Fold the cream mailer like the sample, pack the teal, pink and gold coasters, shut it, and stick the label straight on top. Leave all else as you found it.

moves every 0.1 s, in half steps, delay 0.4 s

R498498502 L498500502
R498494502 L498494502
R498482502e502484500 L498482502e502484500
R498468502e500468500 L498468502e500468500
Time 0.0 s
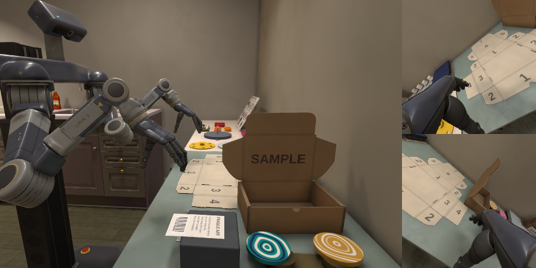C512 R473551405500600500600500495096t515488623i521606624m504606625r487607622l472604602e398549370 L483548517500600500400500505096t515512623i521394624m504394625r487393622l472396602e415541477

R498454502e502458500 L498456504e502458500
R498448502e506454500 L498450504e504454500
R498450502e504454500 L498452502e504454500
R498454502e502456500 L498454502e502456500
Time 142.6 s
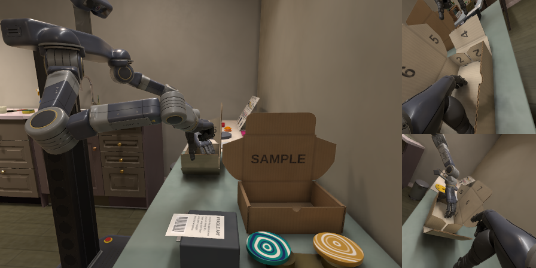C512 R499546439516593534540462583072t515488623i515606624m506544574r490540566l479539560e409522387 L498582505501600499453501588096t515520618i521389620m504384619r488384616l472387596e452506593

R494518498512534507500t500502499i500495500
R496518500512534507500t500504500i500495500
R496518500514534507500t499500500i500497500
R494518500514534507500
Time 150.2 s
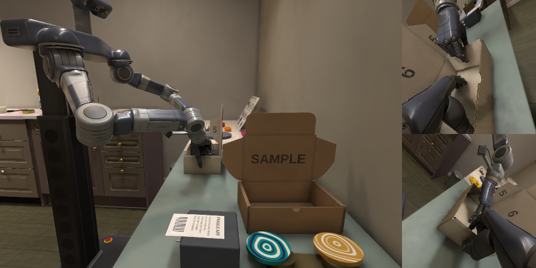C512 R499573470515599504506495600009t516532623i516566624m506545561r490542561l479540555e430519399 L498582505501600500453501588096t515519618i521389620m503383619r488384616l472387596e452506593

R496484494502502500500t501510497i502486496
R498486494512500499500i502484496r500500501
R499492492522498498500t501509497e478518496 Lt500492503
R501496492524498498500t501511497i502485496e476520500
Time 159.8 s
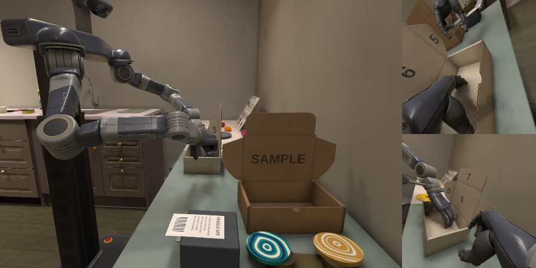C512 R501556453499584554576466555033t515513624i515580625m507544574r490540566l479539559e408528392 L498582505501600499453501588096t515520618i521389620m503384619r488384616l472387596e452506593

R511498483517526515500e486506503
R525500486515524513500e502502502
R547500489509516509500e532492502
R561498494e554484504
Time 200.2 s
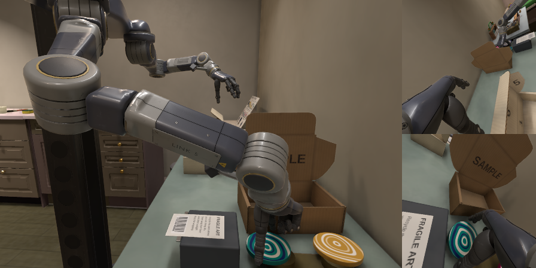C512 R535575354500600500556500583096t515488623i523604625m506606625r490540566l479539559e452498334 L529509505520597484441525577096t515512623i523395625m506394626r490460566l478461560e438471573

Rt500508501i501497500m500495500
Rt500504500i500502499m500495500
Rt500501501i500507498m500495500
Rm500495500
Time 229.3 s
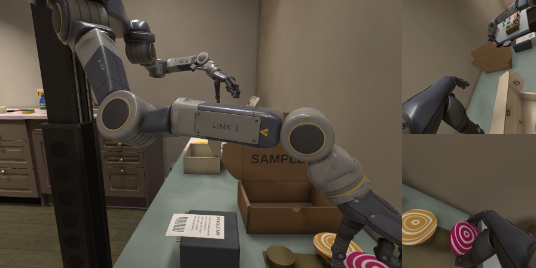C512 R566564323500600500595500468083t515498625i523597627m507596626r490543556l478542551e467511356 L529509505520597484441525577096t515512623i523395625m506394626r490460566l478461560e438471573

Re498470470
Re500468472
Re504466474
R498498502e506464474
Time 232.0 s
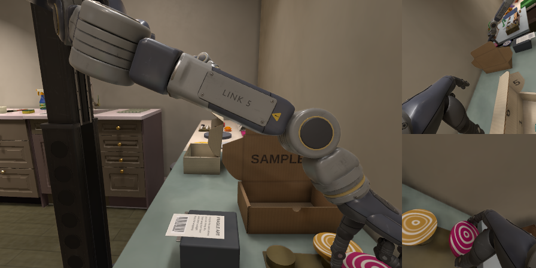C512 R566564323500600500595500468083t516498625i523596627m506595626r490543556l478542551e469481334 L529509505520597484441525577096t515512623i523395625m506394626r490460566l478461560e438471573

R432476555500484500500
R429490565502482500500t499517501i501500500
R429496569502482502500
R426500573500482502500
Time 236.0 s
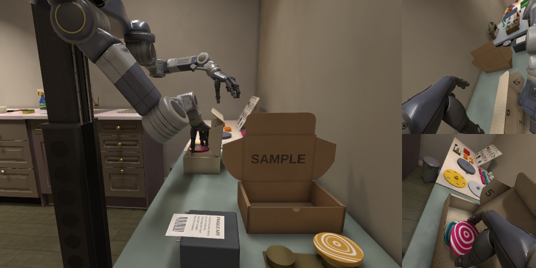C512 R498563493499600499549502587083t515498625i523597627m506595626r490543556l478542551e478516390 L529509505520597484441525577096t515512623i523395625m506394626r490460566l478461560e438471573

R502534496
R500520498
hold
hold
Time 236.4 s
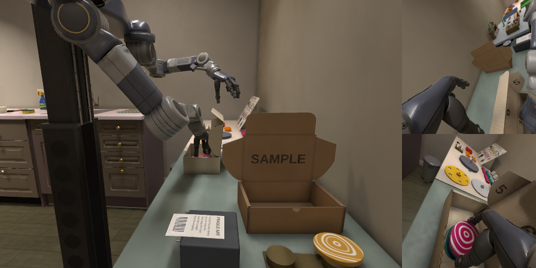C512 R500575498499600500548501588083t515498625i523597627m506595626r490543556l478542551e477516397 L529509505520597484441525577096t515512623i523395625m506394626r490460566l478461560e438471573

hold
Rt499517501
R498500498
hold
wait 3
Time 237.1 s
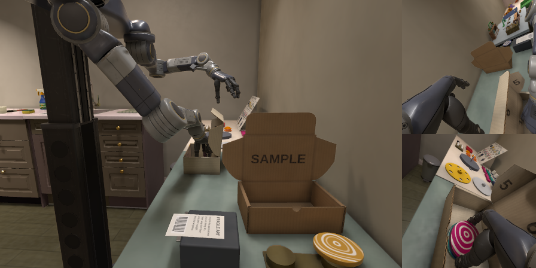C512 R501578498500600500548500587083t515498625i523597627m506595626r490543556l478542551e476517397 L529509505520597484441525577096t515512623i523395625m506394626r490460566l478461560e438471573

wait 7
R498498498t500515501m500490500
R498496498t500506501i500501500m500496500
Rt500499500m500501500
R500494500t500498500i500502500m500502500
R498492500t500497500m500503500
R498492498t500497500m500504500e508492501
R498486498t500493499i500504499m500508500r500499502l500499503
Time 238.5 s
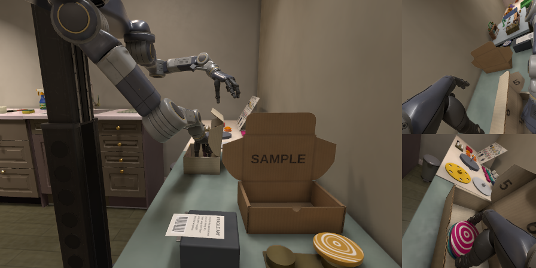C512 R501578498500600500549500587084t515498625i523597627m506596626r490543556l478542551e476517397 L529509505520597484441525577096t515512623i523395625m506394626r490460566l478461560e438471573

R498476498i500506498r500498506
R498458498i500507498r500499505l501498506
R498438498l501499503
R493428491t500499500i501505499r500500502l500500503
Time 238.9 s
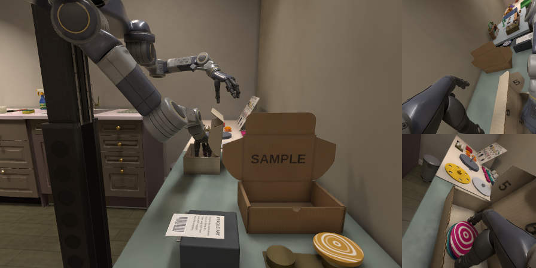C512 R501577498500600500549500587089t515494624i523597627m506599626r490543556l478542551e477517397 L529509505520597484441525577096t515512623i523395625m506394626r490460566l478461560e438471573

R486432479498502500500r500500502l500500502
R476456448498510500500e489510459
R466482417500518500500i500502499m500501499r500500502e459530433
R461494401500522500500r500500502l501500501e431540425
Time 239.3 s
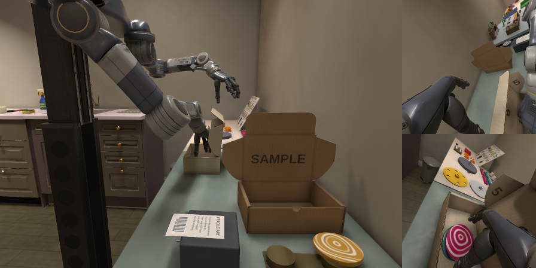C512 R501569498500600500548500587096t515489623i523603625m506605626r490541562l478540556e479515396 L529509505520597484441525577096t515512623i523395625m506394626r490460566l478461560e438471573

R459494399500524500500e419540430
R463494401498524500500r500499501e415532433
R467496401498524500500l500499501e421518432
R475496402498524500500r500499501e440496423
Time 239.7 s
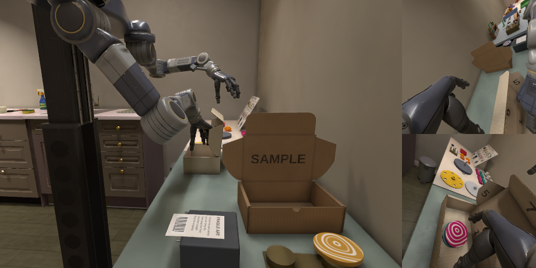C512 R497559487500600500555500584096t515488623i524603625m506606626r490541564l478540558e475518387 L529509505520597483441525577096t515512623i523395625m506394626r490460566l478461560e438471573

R481496398500526502500e460478417
R488498395500526502500
R492500393498526502500
R498500396498526502500
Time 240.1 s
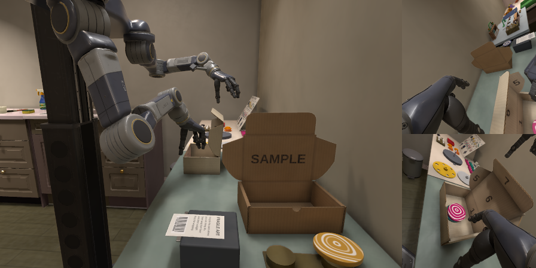C512 R489557466501600500569499573096t515488623i523602626m506606625r490540565l479540559e457524371 L529509505520597483441525577096t515512623i523395625m506394626r490460566l478461560e438471573

R504502396498526502500
R512500399498526500500
R522500399500526500500
R529500402500526500500
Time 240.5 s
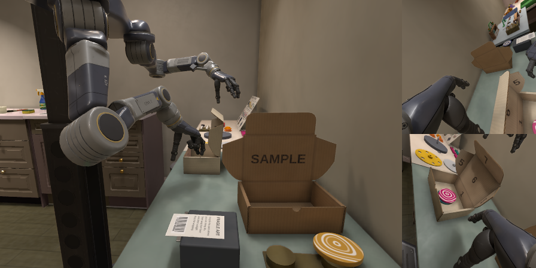C512 R487556444501600501582499558096t515488623i523602626m506606625r490540566l478539560e449517352 L529509505520597483441525577096t515512623i523395625m506394626r490460566l478461560e438471573

R535500404500526502500
R543500409500524500500
R549500413498524500500
R558498420498524500500
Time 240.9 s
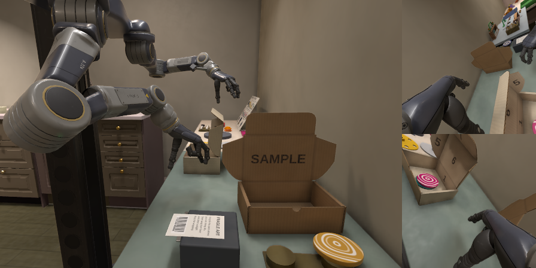C512 R490556422501600500591499541096t515488623i523602626m506606625r490540566l478539560e439505336 L529509505520597483441525577096t515512623i523395625m506394626r490460566l478461560e438471573

R566498427500522500500
R573498433500520500500
R577498436500520500500
R579500436500520498500e536492501
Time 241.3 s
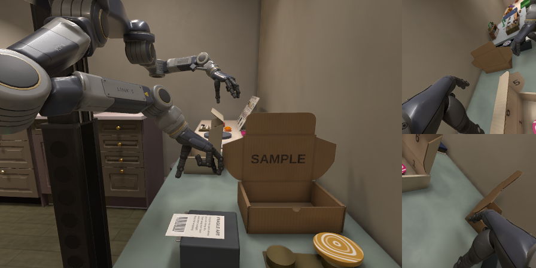C512 R500557402500600500597500523096t515488623i523602626m506606625r490540566l478539560e432496329 L529509505520597484441525577096t515512623i523395625m506394626r490460566l478461560e438471573

R581498438498520498500e540492501
R581498440498520498500e546494505
R581498442500520500500e550494508
R582498444500520500500e553494510
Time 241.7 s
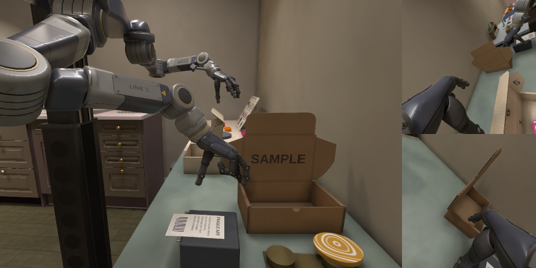C512 R515556387499600500600501507096t515488623i523602626m506606625r490540566l478539560e436494328 L529509505520597484441525577096t515512623i523395625m506394626r490460566l478461560e438471573

R584498446500520498500e557492512
R586498448500518498500e559492516
R586498448498518498500e563490521
R582504450498518498500e560492525
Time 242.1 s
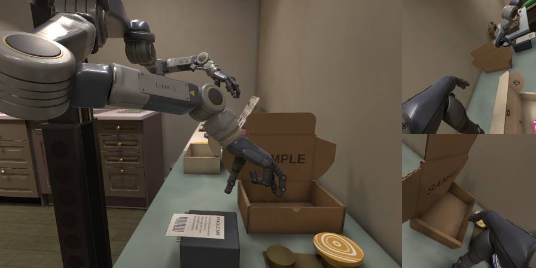C512 R536556372499600500599501490096t515488623i523602626m506606625r490540566l478539560e448491329 L529509505520597484441525577096t515512623i523395625m506394626r490460566l478461560e438471573

R578512454500518498500e562496531
R571524461500514498500
R561532468498510498500
R533524482
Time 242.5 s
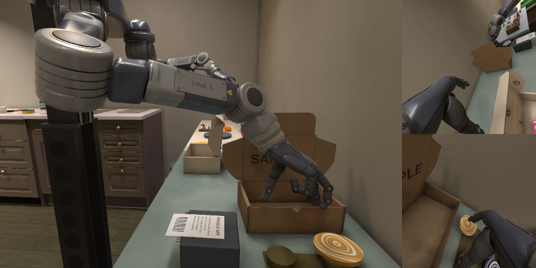C512 R553556363499600500598501478096t515488623i523602626m506607625r490540566l478539560e458489332 L529509505520597484441525577096t515512623i523395625m506394626r490460566l478461560e438471573

hold
hold
hold
hold
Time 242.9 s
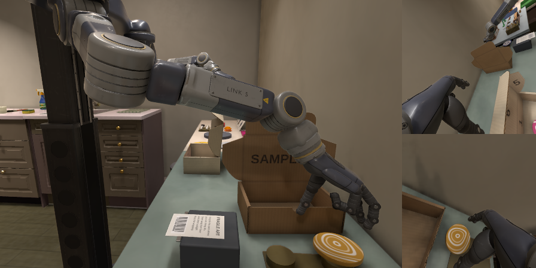C512 R569561354500600501595501467096t515488623i523602626m506607625r490540566l478539560e471490340 L529509505520597484441525577096t515512623i523395625m506394626r490460566l478461560e438471573

hold
hold
R498500498
R498500498
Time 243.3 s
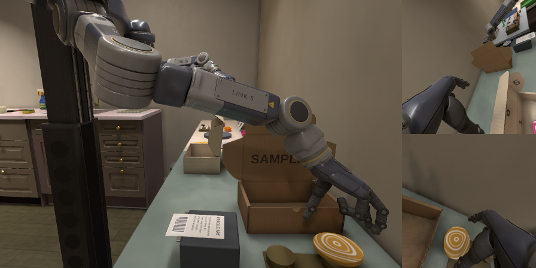C512 R570562353500600500594500467096t515488623i523602626m506607625r490540566l478539560e472490341 L529509505520597484441525577096t515512623i523395625m506394626r490460566l478461560e438471573

hold
hold
hold
hold
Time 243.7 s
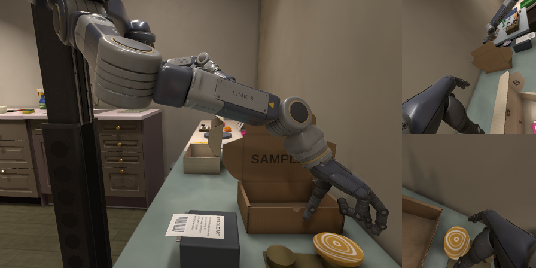C512 R570562353500600500594500467096t515488623i523602626m506607625r490540566l478539560e472490341 L529509505520597484441525577096t515512623i523395625m506394626r490460566l478461560e438471573

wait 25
R498520498
R500538498
R500544500
R500538500500500500500
R498538500
R498534500e511508517
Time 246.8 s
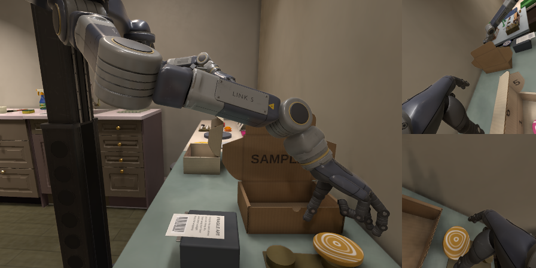C512 R571564353500600500594500467096t515488623i523602626m506607625r490540566l478539560e472491341 L529509505520597484441525577096t515512623i523395625m506394626r490460566l478461560e438471573

R498522500
hold
hold
Rt500504501i500498500m500495500
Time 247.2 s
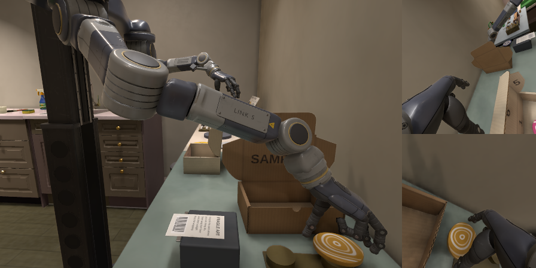C512 R571573353500600500594500467096t515488623i523602626m506607625r490540566l478539560e473495345 L529509505520597484441525577096t515512623i523395625m506394626r490460566l478461560e438471573

Ri500497500m500494500
Rt500504501i500499499m500494500
Rt500506500m500494500
Rt500506500i501508498m500494500
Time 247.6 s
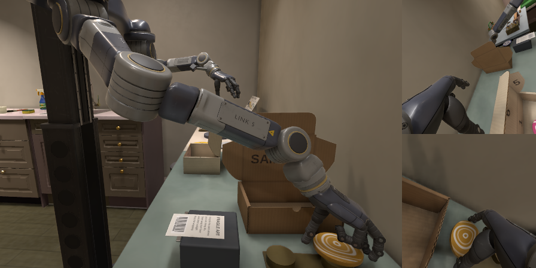C512 R571576353500600500594500467096t515488623i523602626m506606625r490540566l478539560e474495346 L529509505520597484441525577096t515512623i523395625m506394626r490460566l478461560e438471573

Rt500501500m500494500
Rt500498500m500494500
Rt500508501i500499500m500497500r500500499
Rt500518502i499495502m500496501r500500497l501501498
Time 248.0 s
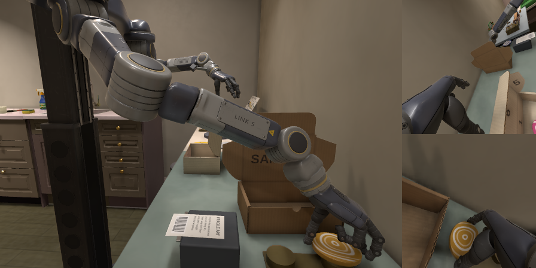C512 R571576353500600500594500467090t515493624i523596627m506599625r490540566l478539560e474495346 L529509505520597484441525577096t515512623i523395625m506394626r490460566l478461560e438471573

Rt501524501i499492502m500494500
Rt500519501m500490500r500500497l501501497
Rt500516501m500487500r500500497
R496498498l501500498
